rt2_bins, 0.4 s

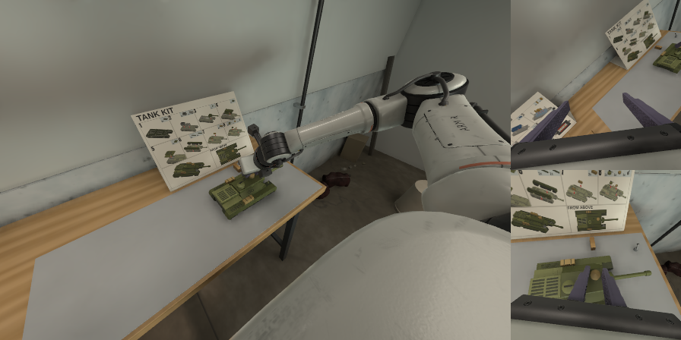R 531 -312 76, 58 -12 -81, -23 -97 -1, 29. L 466 295 351, 71 -23 -66, -50 -83 -25, 128. Base. Camera 138 -49 512, 61 -43 -67, -58 -81 0

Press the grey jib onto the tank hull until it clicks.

0 129 112 155 128 130 121 198 128 128 128 128 128 128 0 128 128 128
